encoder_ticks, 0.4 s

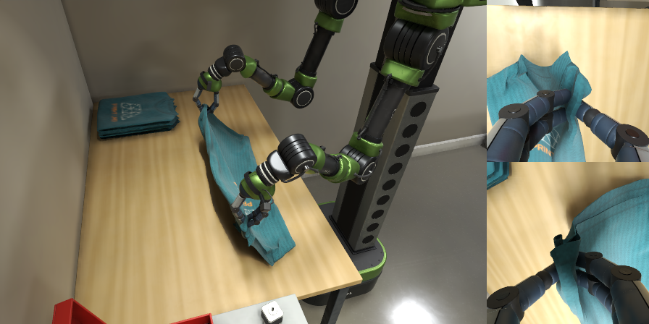R joints -6 11 120 -14 -80 -160, 590 -196 1011, 23 2 -97, -94 28 -21, 3, tips 0 -11 145, 12 9 147, -12 10 146. L joints 23 15 114 23 -81 154, 590 382 1008, 22 2 -98, 97 -15 21, 0, tips 0 11 145, 12 -5 146, -12 -5 147. Torso joints 639. Base. Camera 778 963 1716, -22 -74 -64, -96 28 1
1982,2173,3410,1885,1140,222,3,0,-11,145,12,9,147,-12,10,146,2311,2217,3342,2308,1132,3797,0,0,11,145,12,-5,146,-12,-5,147,639,0,0,2048

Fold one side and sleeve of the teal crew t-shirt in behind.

1984,2174,3413,1886,1138,220,0,0,21,124,12,-21,131,-12,-17,132,2310,2219,3347,2307,1127,3800,0,0,-22,123,12,22,130,-12,22,131,639,0,0,2048
